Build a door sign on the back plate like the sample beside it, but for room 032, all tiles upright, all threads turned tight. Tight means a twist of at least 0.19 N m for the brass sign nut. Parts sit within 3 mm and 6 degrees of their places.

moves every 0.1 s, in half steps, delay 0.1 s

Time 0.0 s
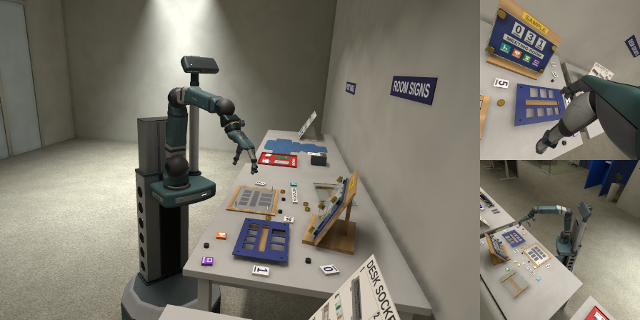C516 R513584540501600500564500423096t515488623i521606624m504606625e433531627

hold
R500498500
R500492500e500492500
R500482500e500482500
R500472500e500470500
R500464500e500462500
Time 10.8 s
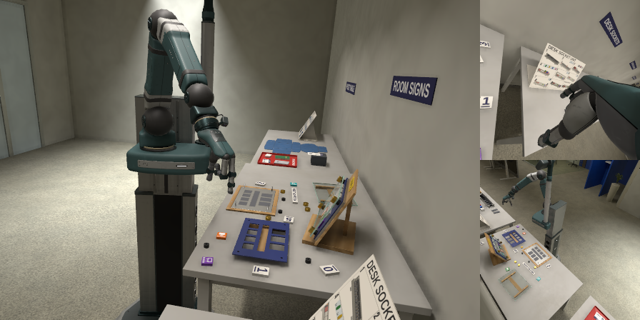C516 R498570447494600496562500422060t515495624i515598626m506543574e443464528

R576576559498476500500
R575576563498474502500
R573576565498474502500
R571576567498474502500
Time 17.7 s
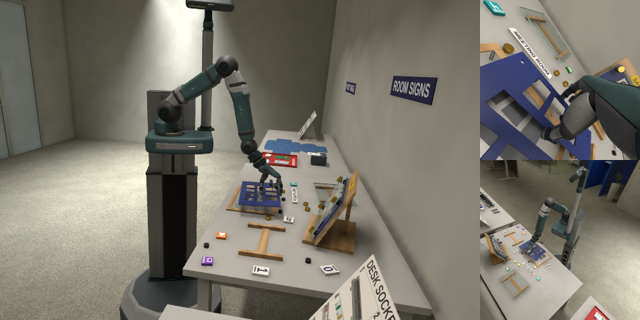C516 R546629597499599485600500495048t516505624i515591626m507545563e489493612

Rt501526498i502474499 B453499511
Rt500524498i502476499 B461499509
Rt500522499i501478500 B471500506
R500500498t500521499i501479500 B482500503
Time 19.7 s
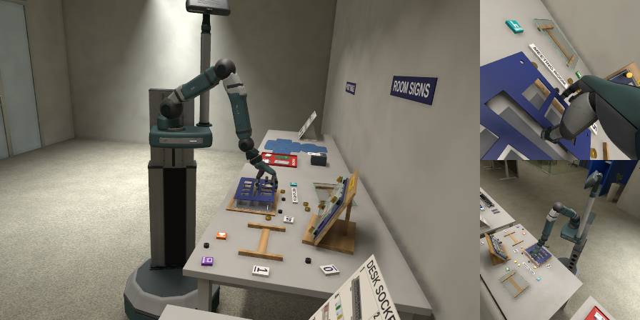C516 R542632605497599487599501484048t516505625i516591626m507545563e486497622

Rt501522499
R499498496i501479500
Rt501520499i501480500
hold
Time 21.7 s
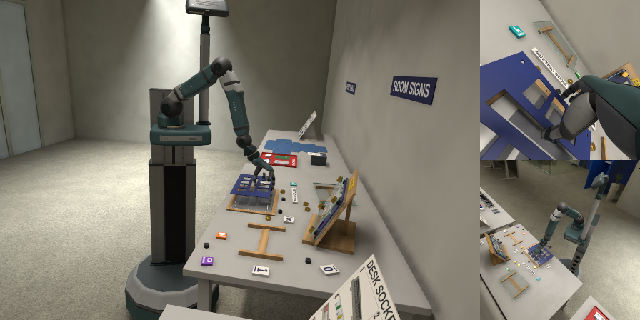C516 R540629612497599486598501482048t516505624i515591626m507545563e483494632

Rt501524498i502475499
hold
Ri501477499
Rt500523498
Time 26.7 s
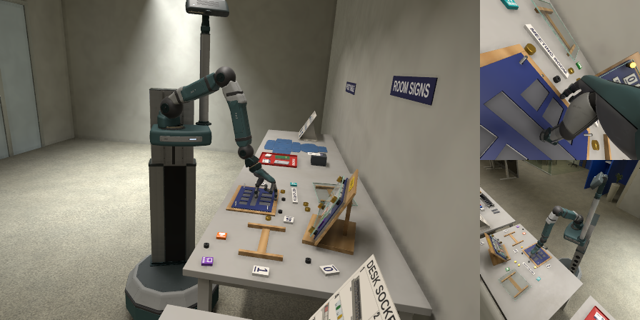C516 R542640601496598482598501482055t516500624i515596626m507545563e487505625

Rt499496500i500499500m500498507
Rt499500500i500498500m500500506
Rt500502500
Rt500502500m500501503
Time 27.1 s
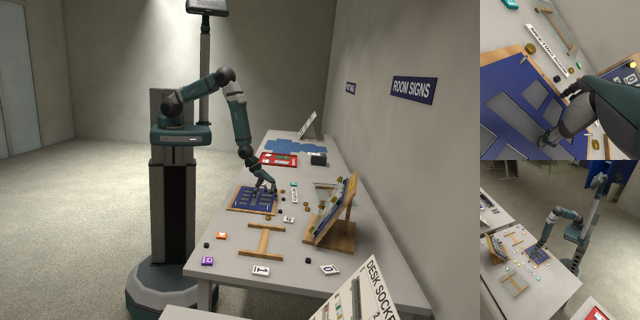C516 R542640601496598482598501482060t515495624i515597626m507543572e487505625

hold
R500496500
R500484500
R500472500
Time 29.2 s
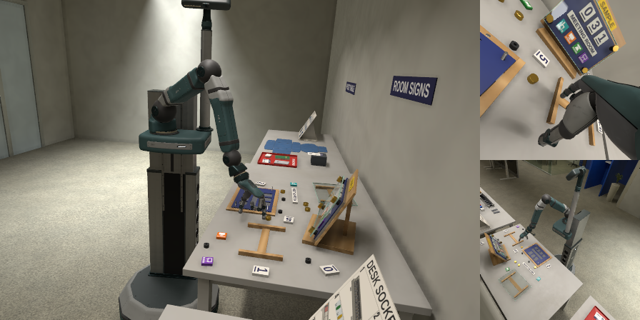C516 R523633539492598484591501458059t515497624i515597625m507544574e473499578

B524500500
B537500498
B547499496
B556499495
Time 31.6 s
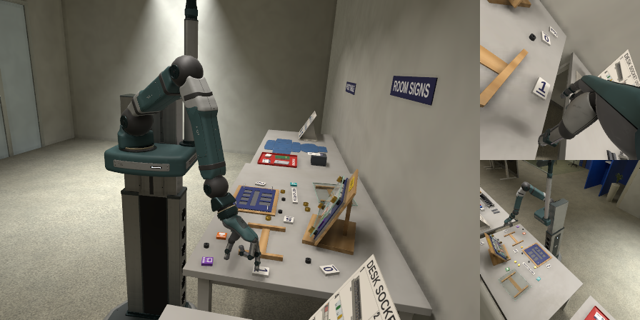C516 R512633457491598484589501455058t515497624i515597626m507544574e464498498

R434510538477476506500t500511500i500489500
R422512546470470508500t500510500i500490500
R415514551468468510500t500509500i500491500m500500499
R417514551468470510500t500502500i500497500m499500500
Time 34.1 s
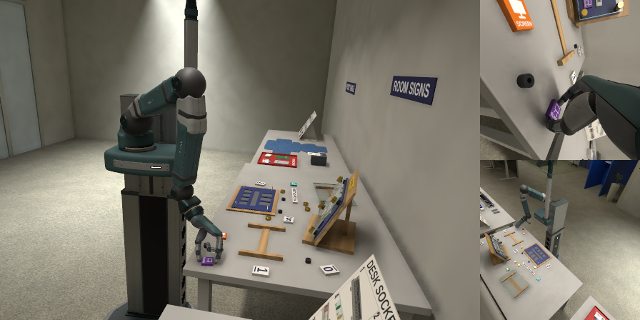C516 R485642472494585448599500488020t514522625i514572626m506543574e467507494

Rt501506499i501494499m500500499
Rt502509498i502490498m500500497
R498502500502502500500t502511497i502488497
R498500498513512498500m500500497
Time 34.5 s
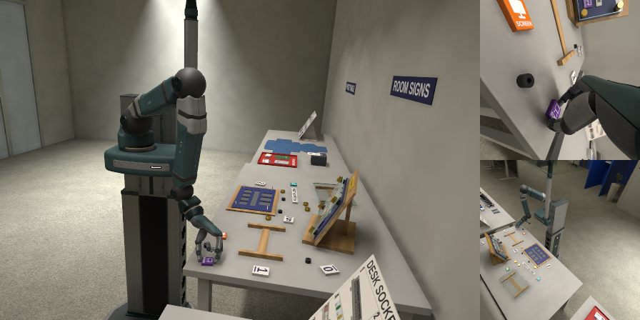C516 R485642472494585448599500488018t515524624i515571626m506543572e467507494

R501500496525524495500t501511498i501487498m500500497
R502498492536536491500i501488498m500500497
R500498490541546488500
R498500489539552485500t502510498i502490498m500500497
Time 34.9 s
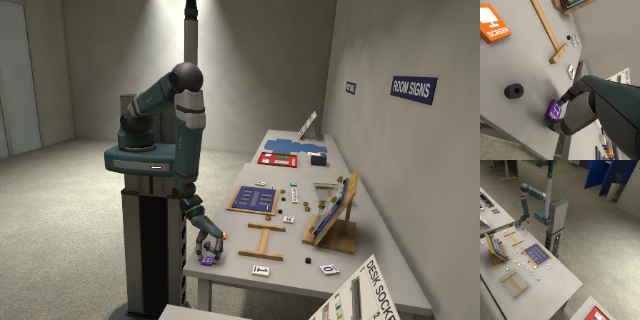C516 R486642472489595470594499465018t514524624i515570626m506543568e463502494

R498500491536554482500t502509498i502491498m500500497
R497500493534554480500t502510498i501490498m500500497
R495502493531556477500t502511498i501489498m500500497
R493502493528556473500t502512497i501488497m500501498
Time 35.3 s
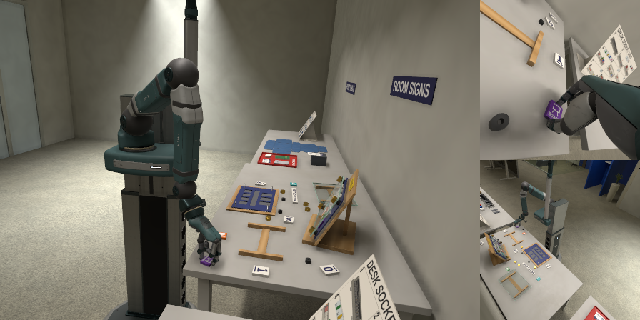C516 R485641471497600496574500433018t514524624i515570626m506543565e460501493

R493502495526556470500m500501498
R491502496522556468500t501512498m500501499
R490504498521552467500m500501499
R492504500516544468500
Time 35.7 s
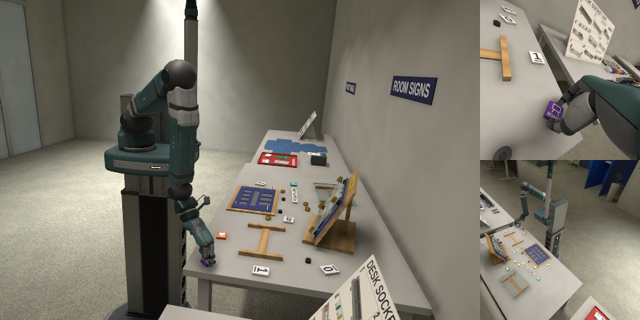C516 R485642471520598509543500410018t514524624i515570625m506545563e459503490

R494504501511534474500
R496504501505520483500
R496500499
R498478500500502498500
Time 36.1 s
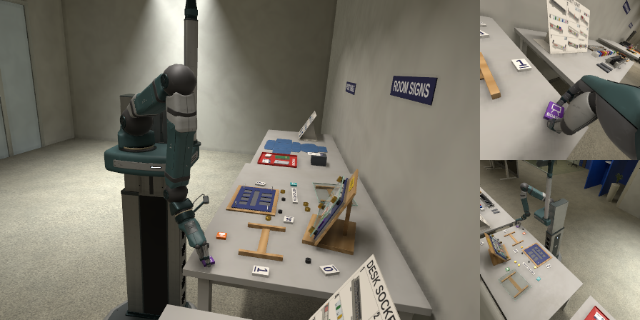C516 R485641471534594510528500404018t514524624i515570625m506545563e460505488

R500452500
R500438500t502510498i502490498
R498442502t501507499i501493499
R498464500t501506499i501494499m500499502
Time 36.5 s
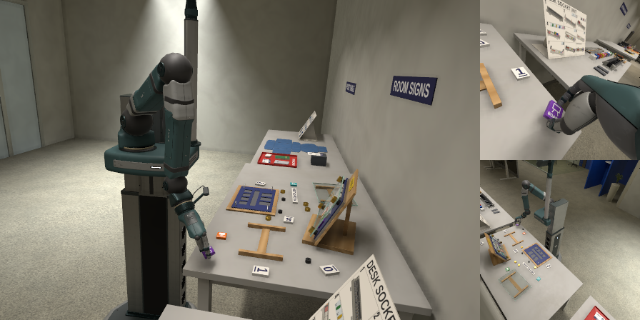C516 R484631471534594510528500404019t515524625i515570625m506545563e455495493

R500486500m500499503
hold
Rt500506499m500500502
B500500501
B502500510
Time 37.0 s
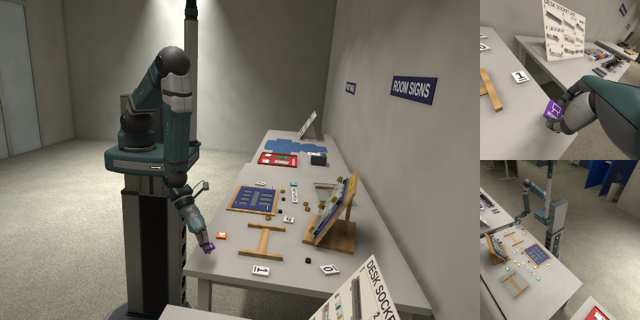C516 R485629471534594510528500404019t515523625i515570626m506544566e454493494

B505500525
R502500500 B508500544
B511501558
B513501568
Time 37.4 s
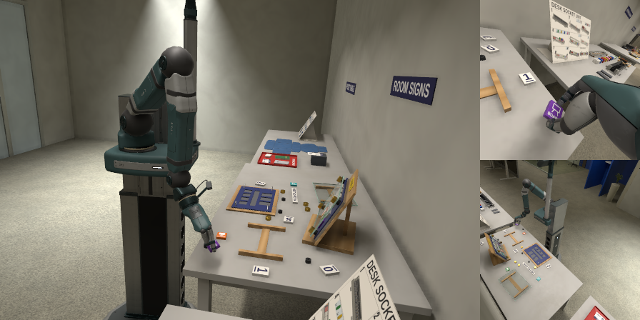C516 R492629475533594513536500407019t515523625i515570626m506544566e461493496

B514501571
R500500500 B513501567
B512501559
B509500547
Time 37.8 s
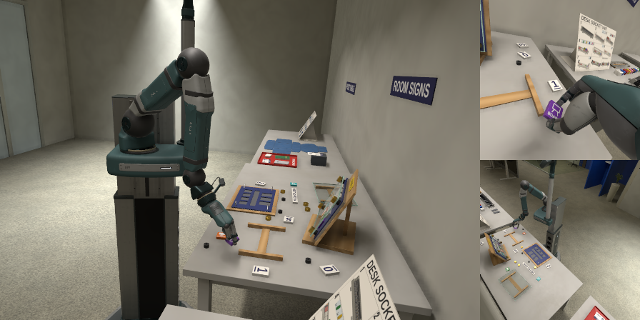C516 R506629487530594519553500415019t515523625i515570626m506544566e472493501

B506500531
B502500515
R498498500 B494500513
B483500526
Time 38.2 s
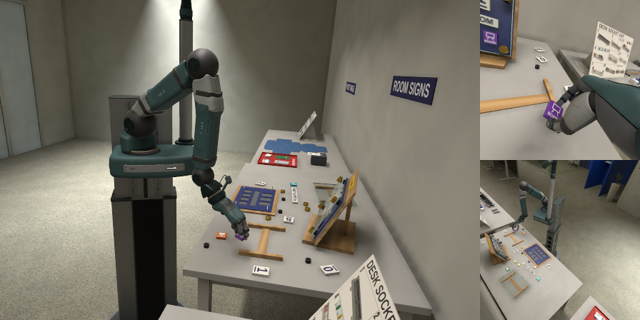C516 R512629493528594521560500420019t515523625i515570626m506544566e475493505

B472499545
B464498560
R500500502 B459498568
B459498568
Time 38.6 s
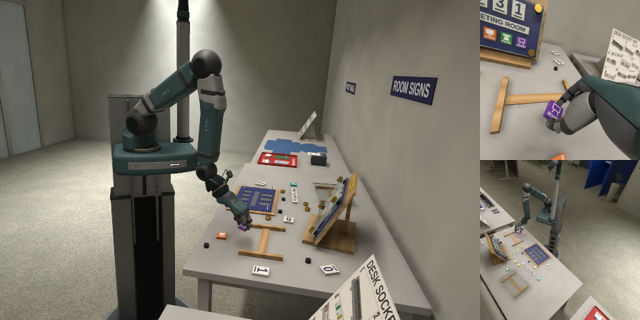C516 R515629518525594525570500429019t515523625i515570626m506544566e477493527

B462498563
B469498553
B478499537
B488499518
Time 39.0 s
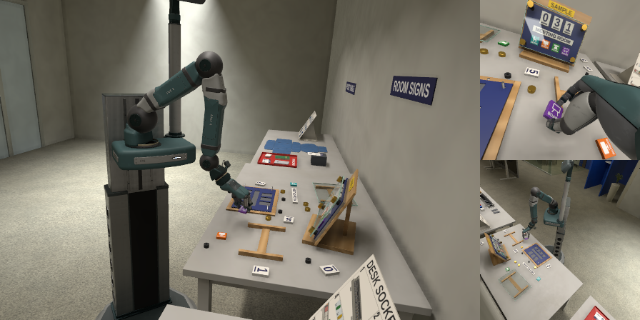C516 R514629550521594528581500442019t515523625i515570626m506544566e476493550

hold
R501500496
hold
hold
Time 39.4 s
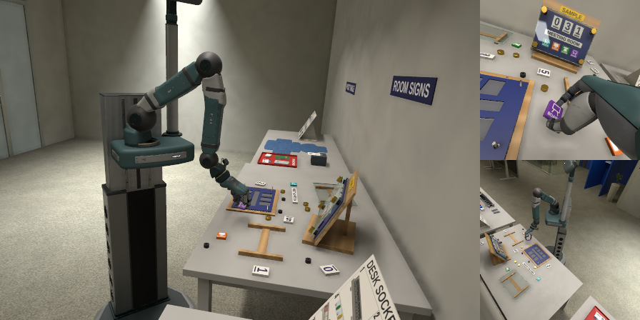C516 R513629552520594529582500443019t515523625i515570626m506544566e475493551

hold
hold
R505502527500492500500
R509506557502486500500
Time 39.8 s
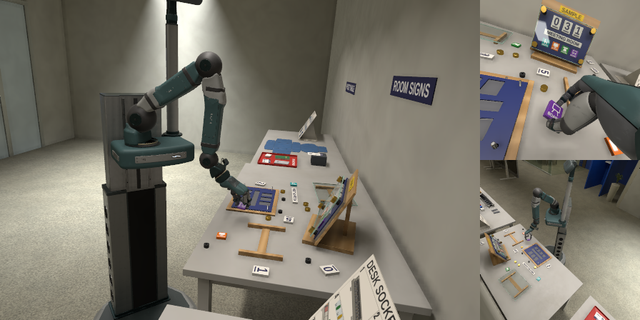C516 R513629553520594529582500443019t515523625i515570626m506544566e475493552

R512510586502478502500
R511510602502474502500t499507499i501493499
R507510611502472502500t499508498i501492498
R502512608502474502500t500509498i501491498m500500499
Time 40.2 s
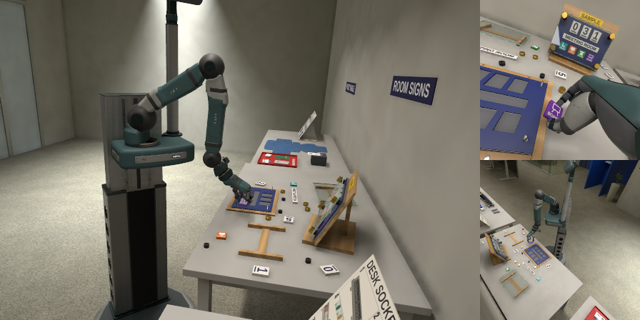C516 R515631570514594532590501457019t514523625i515570626m506544566e477495564

R498522585502480502500t501510498i501490498m500500498
R495530556502486500500t501511498i501489498
R497524528t501512498i501488498m500501498
Rt501509498i501492498
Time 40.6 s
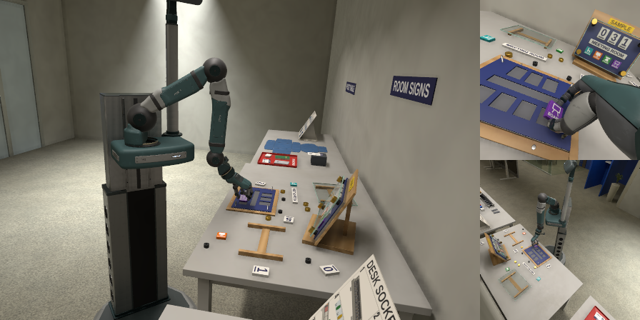C516 R515636585509593534595503469018t514524624i515570626m506544564e480499573

Rt501506499i501494499
Rm500499502
hold
R500502502500498498500m500499502
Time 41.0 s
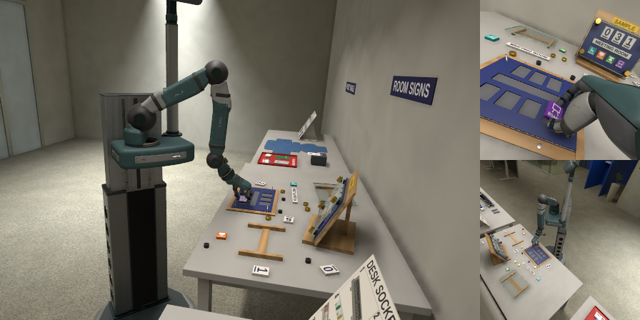C516 R515636586509593535595503469019t514524625i515570626m506545564e480499573

R499506504499498494500
R499510504
R500512502
R498508500
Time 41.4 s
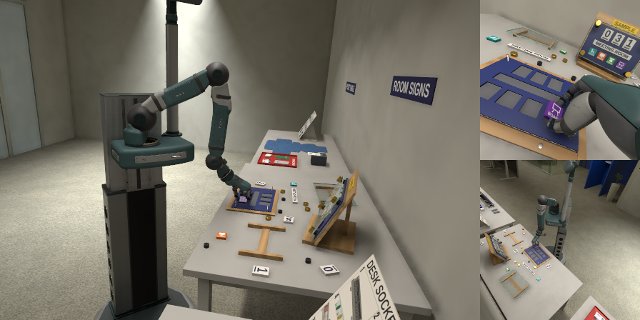C516 R515638586511593535595500470019t514523625i515570626m506544566e482502574

R496504499
R496502499500500500500
R496500501
R498500500497498504500
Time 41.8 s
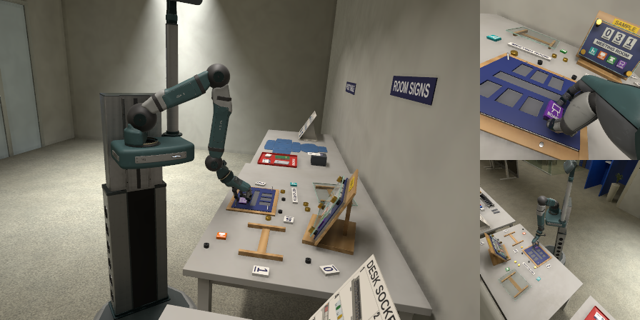C516 R514638586511593535595500470019t515523625i515570626m506544566e482503574

R501500496497498507500
R501502494
R501502494
R501504496t500507499i500493499m500500501
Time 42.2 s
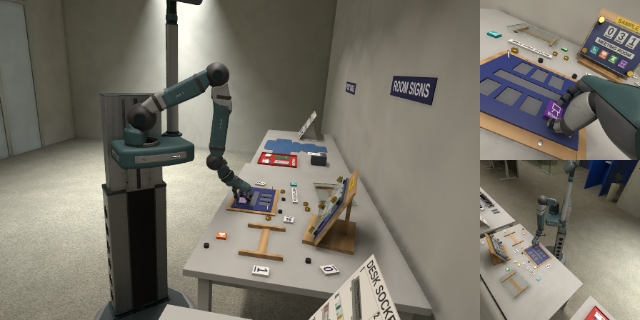C516 R514638586508594533596502471019t515523625i516570626m506544566e481501573

Rt500508498i500492498m500501500
R500504498500500502500t501510498i501491498m500501499
Rt501511498i501490498m500501498
Rt501512498i501490498m500500498
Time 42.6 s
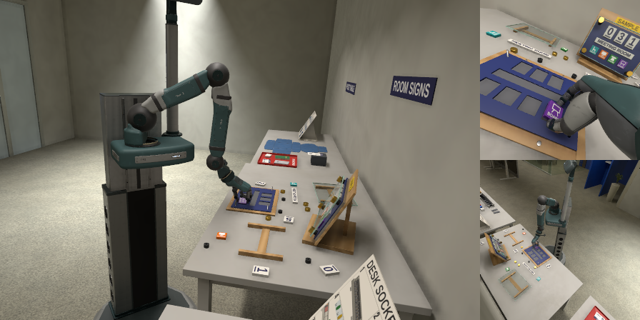C516 R515639585508594533596502471019t515523624i516569625m506545565e481501573

Ri501489498m500500498
Rt501510498i501492498m500500499
Rt500503499i500497499m500500501
Rt500499500i500501500
Rt500497500i500503500
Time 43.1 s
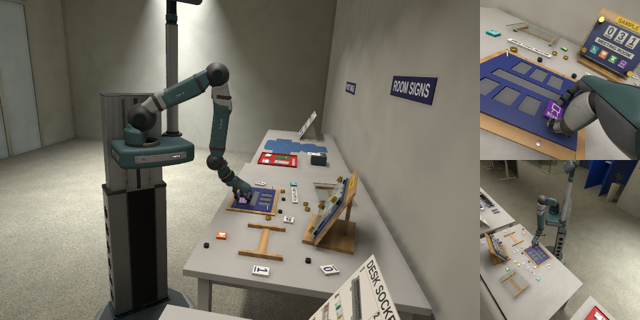C516 R515639585508594533596503471020t515522625i516569625m506545564e481501573

Rt500496500i500505500
R500502500
Rt500497500i500505501
Ri500505501
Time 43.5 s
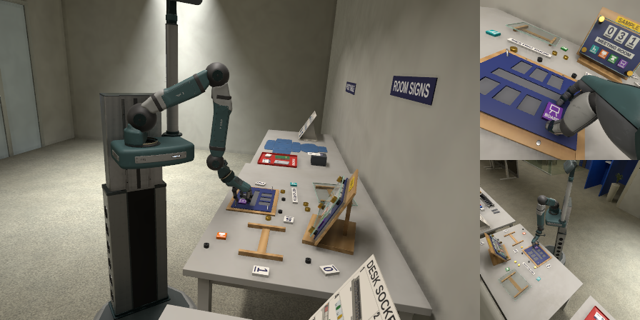C516 R514639585507594533596503471024t515519625i516572625m506545565e481501573

Rt500499500i499505501
Ri499505501
R502498500
R500482500i499505500
R500468500i499504500
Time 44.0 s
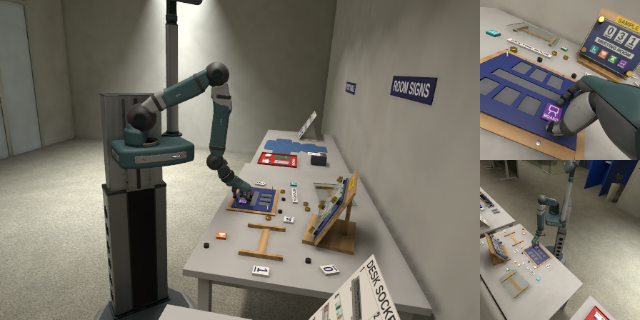C516 R514637585507594533596503471028t515517625i516577626m506545565e480500573

R500472502i500499500m500499503
Rt500501500i500498500m500499506
Rm500500506
Rm500500506
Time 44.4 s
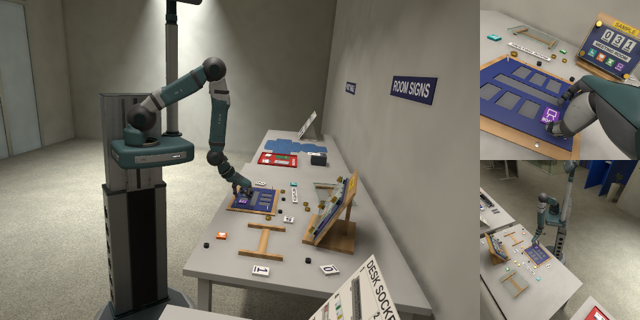C516 R514634585507594533596503471027t515518625i515576626m506544570e478497573

R499496496t500497500i500503500
R501480482496498499500
R503464464490496498500m500500501
R501470433480494496500
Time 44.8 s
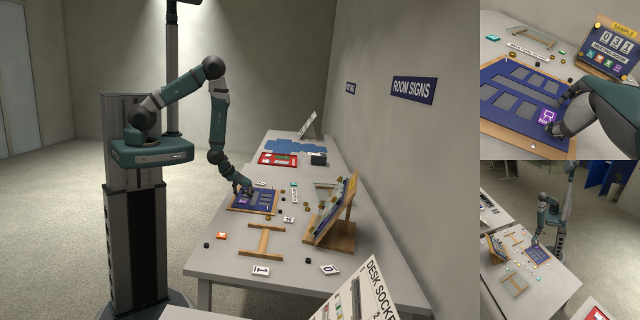C516 R515630582507595530596501472030t515516624i515579626m506544574e476493570

R498486404472492497500
R495498389468490498500
R489500386467490500500
R483500387467490500500
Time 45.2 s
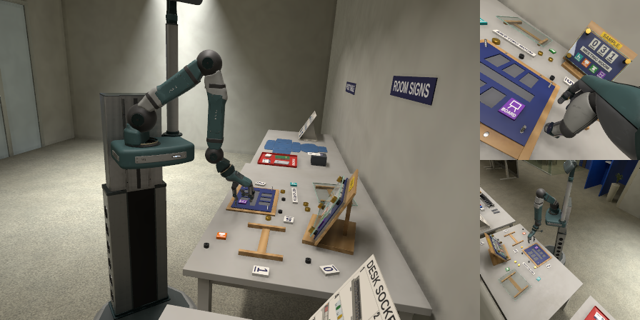C516 R514629561508599511598495479031t515515624i515579626m506544574e474491558

R477500386467490502500
R469500386465490503500
R462500389466490506500
R455500394466490508500
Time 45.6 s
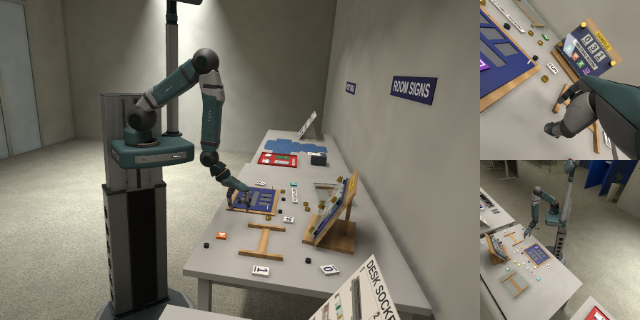C516 R508629538506599488599493487031t515515624i515579626m506544574e472490546

R451502395466490510500
R444506398465490512500
R442514407467490512500
R457532437478494508500
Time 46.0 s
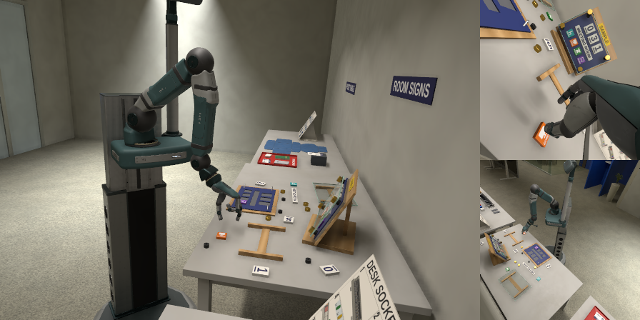C516 R498630518501594466600498496031t515515624i515579626m506544574e468491533

R476548465487496506500
R490536486
R497516495
hold
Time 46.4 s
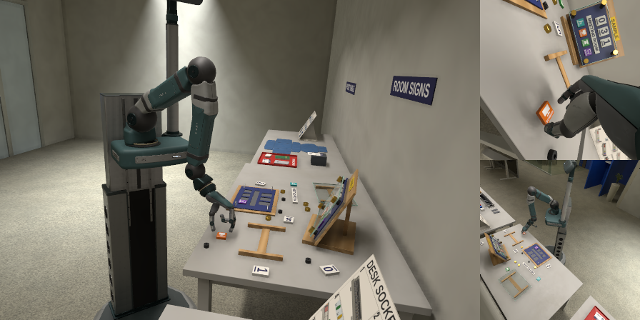C516 R495636513499592460600500498031t515515624i515579626m506544574e471498528

hold
R500520500t501501500i500499500
R498538500
R498532500
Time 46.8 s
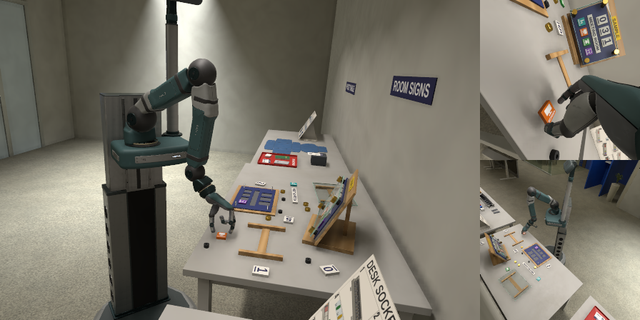C516 R494640513499592460600500498030t515516624i515578626m506544574e473502527

R500512500
hold
hold
Rt500505500i500494500
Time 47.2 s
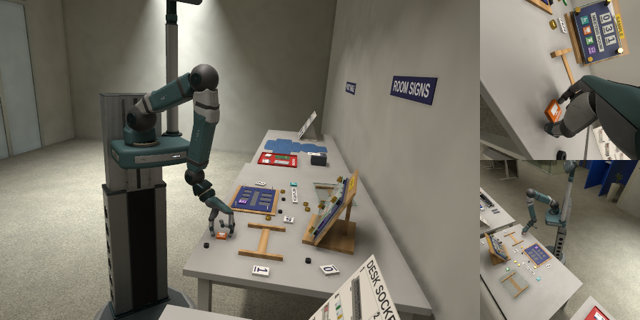C516 R494642513499592460600500498030t515516624i515578626m506544574e474504526

hold
Ri500494500
Rt500504500i500494500
Rt500504500i500493500
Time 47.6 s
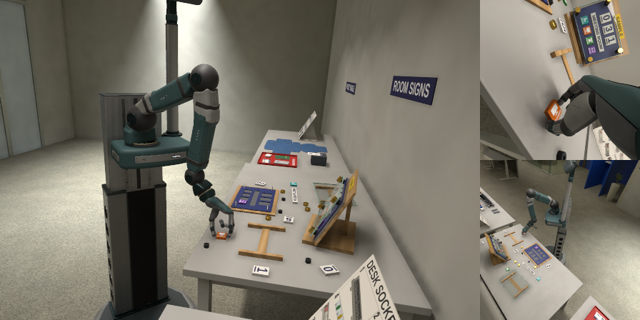C516 R494642513499592460600500498023t515520625i515573626m506544574e474504526

Rt500504500i500493500
Rt501500500i501497500
Rt501504499i501494498
Rt501509498i502490497m500500497
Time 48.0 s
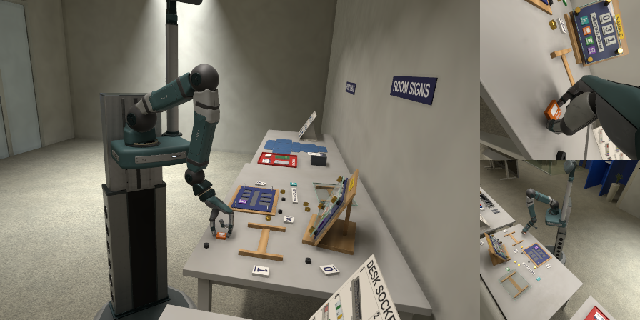C516 R494642513499592460600500498020t515521625i515570626m506544574e474504526

Rt501512498i502488497
R500500500502502500500t501512498m500500497
R500500498513512498500m500500497
R501500496523526498500m500500497
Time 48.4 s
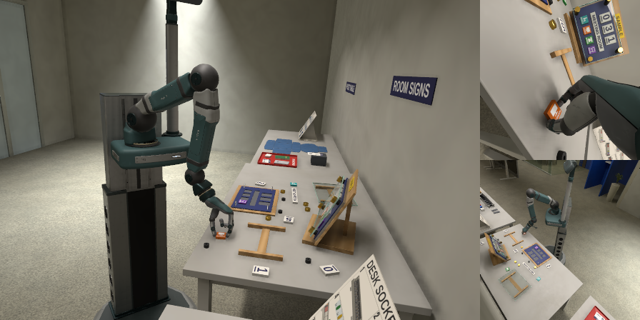C516 R494642513498593463600500494019t514522624i516568625m506544570e474503526

R502498492531538496500t502510498i501491498m500500497
R500498490536548493500t502511498i501490498m500500497
R500500492537552489500t502510498i501491498m500500497
R500500492535552486500t501506499i500494499m500500497
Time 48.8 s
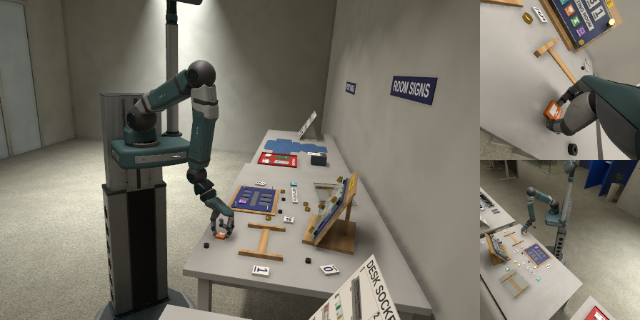C516 R494641513495599487593500464019t515522624i516569625m506544566e471501525

R497500493532554484500t501505499i500495499
R495500493530554479500t501506499i500494499m500501500
R493502495529554477500t501505499i500495499m500500501
R493502495527552475500m500500502
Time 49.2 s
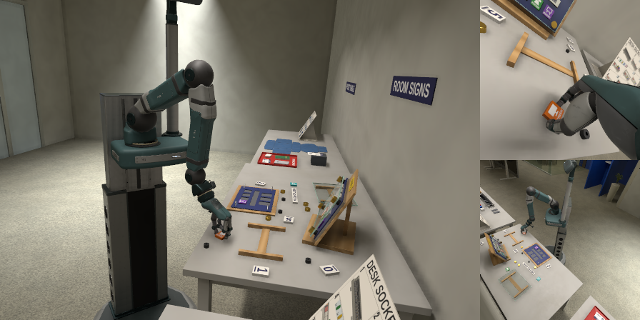C516 R494641512508599509573500432020t515522624i515569625m506545565e470502522

R493502497524550470500i501495499
R493504497523550466500t501506499i501494499
R490504498522548461500
R490506498520546459500t501506499i501493499
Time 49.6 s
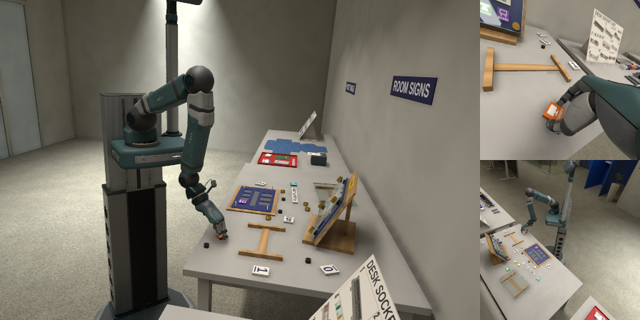C516 R494641512536592518545500411019t515522624i515569625m506544566e471508518

R490508500517542454500t501508499i501492499m500500499
R489508502515538452500i501491498m500500498
R491508502513530456500t501509498i501490497m500501497
R494508501509522461500t501511498i502489497
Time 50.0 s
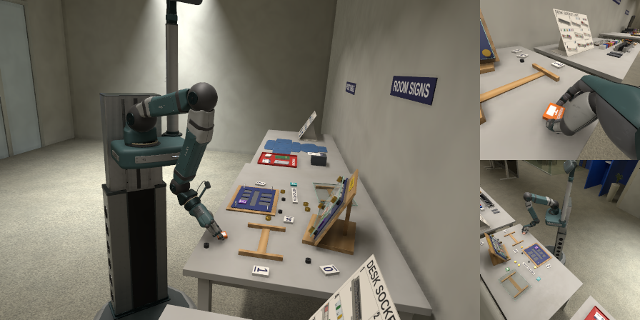C516 R493642512566573514520500402019t515522624i515569625m506544564e475523514

R496506501505512476500i501489498
hold
hold
hold
